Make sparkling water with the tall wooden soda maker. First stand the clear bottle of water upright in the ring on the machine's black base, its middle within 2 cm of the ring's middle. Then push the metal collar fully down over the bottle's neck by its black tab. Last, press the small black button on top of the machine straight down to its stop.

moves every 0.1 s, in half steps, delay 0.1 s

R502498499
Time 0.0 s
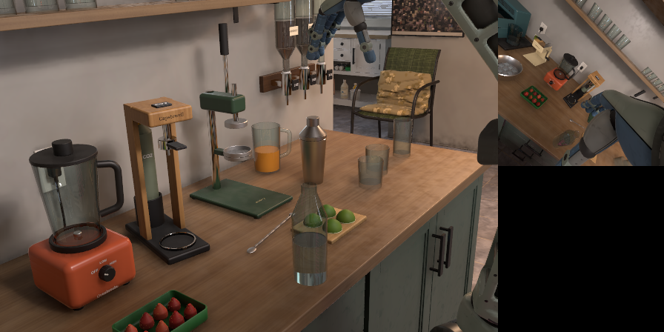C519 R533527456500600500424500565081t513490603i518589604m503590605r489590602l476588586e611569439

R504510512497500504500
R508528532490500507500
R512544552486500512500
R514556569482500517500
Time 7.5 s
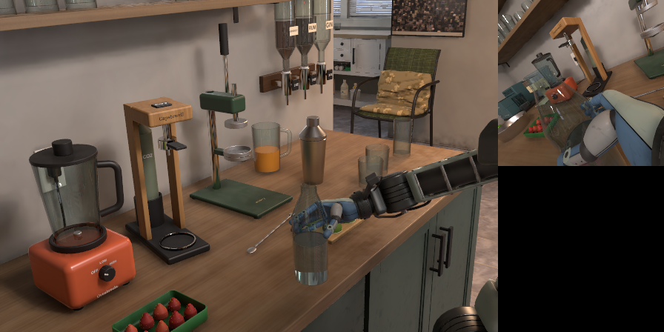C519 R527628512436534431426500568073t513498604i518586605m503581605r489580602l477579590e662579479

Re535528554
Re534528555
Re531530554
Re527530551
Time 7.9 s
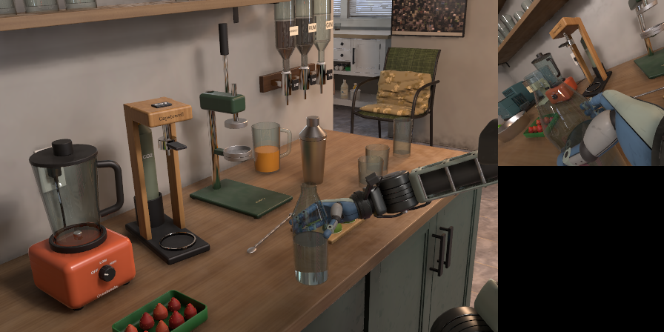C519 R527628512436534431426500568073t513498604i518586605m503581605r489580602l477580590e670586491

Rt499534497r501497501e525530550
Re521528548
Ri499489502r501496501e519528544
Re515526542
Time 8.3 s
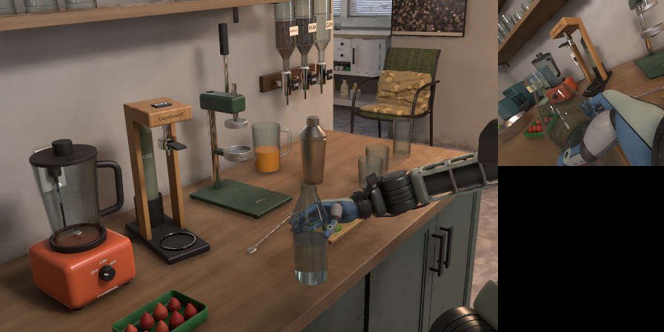C519 R527628512436534431426500568073t513498604i518586605m503581605r490580602l477580590e675592500

Re514526540
R496488497e507516526
R490468498e494496501
R478448501t503534498m501492500r500497500e479476482
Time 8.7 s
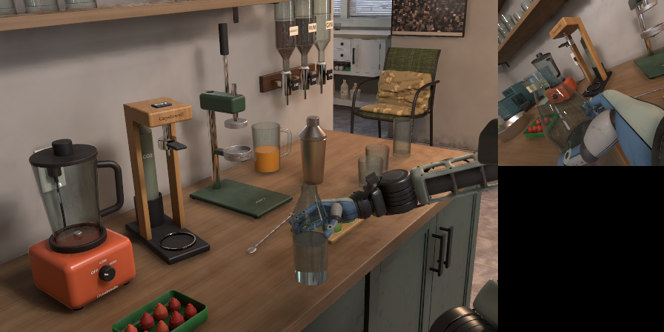C519 R526627512437534431426500568073t510498604i517586605m503581605r490580603l477580590e676595505

R466436504e463462477
R462444505501504502500t506534498e462466484
R462462505502514504500
R467480502500524504500
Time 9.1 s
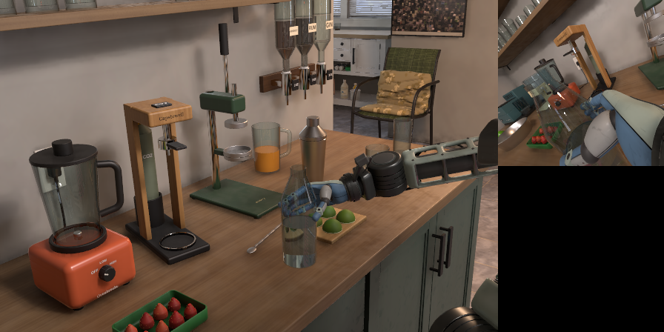C519 R519616513435534433428499569073t510498604i517586605m503581605r489580602l477580590e669588502

R469490501501532506500
R464496501501536506500
R456498503501538506500t506535498i500490502r500496500
R452502503503538505500
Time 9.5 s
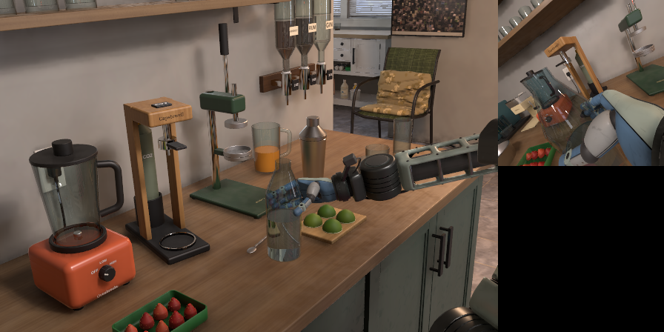C519 R510614515419532451447496585073t511498604i517586605m503581605r489580602l477580590e665588510

R449502502503538505500
R447502503502536508500
R446500501502536508500e411454495
R446500501504538507500e403444468
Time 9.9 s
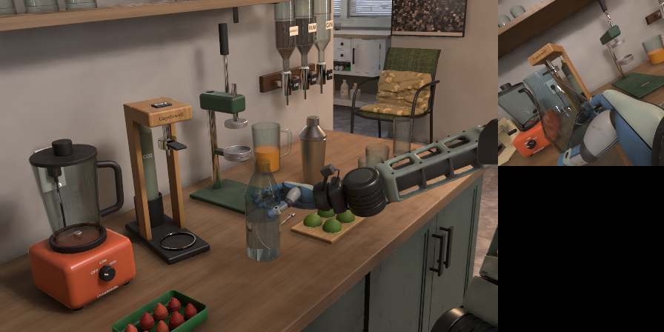C519 R499615517407528475472493596073t513498604i517586605m503581605r489580602l477580590e649581515

R446502501503538505500
R447502503501538506500
R447502503502536508500
R445502502504536507500
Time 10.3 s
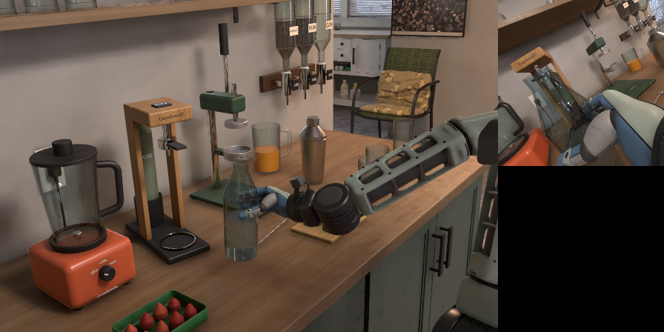C519 R487616519403524502500491600073t513497604i517586605m503581605r489580602l477580590e626569500

R446502504503538505500
R447502503503538505500
R449502502501536506500
R456500503501530506500
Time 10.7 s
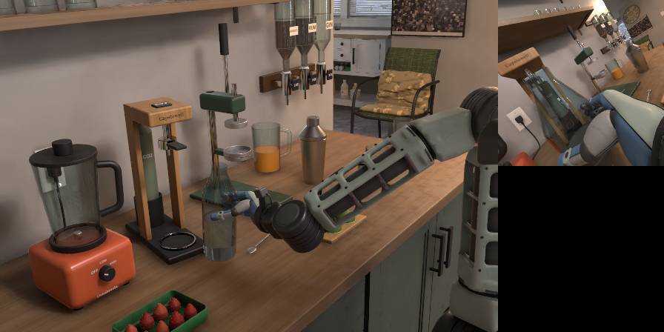C519 R475617521406519529527489596073t513497604i517586605m503581605r489579602l477580590e601563480

R465498503502524504500t503535498i499491502
R479498502501516502500
hold
hold
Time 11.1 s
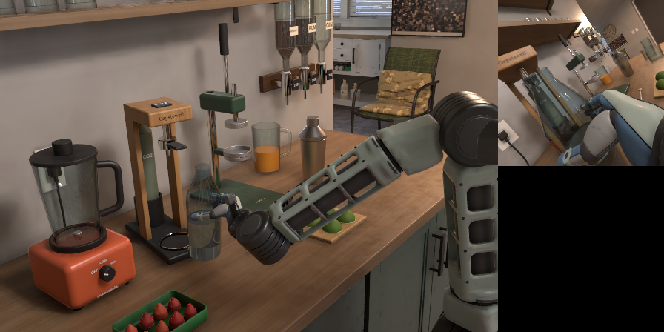C519 R468617522411517543542490590073t512497604i517586605m503581605r489580602l477580590e590564471

hold
hold
hold
hold
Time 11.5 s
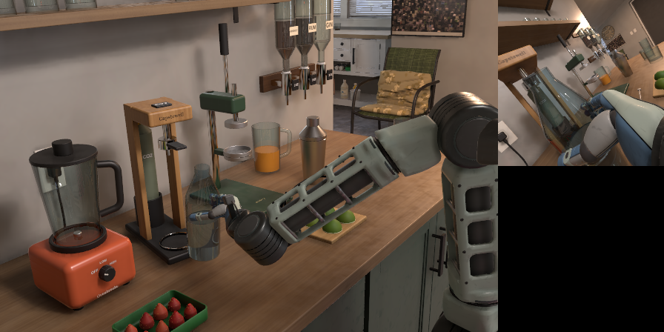C519 R468617522411517543542490590073t512497604i517586605m503581605r489580602l477580590e590564471

R504496498
Ri500492502
hold
hold
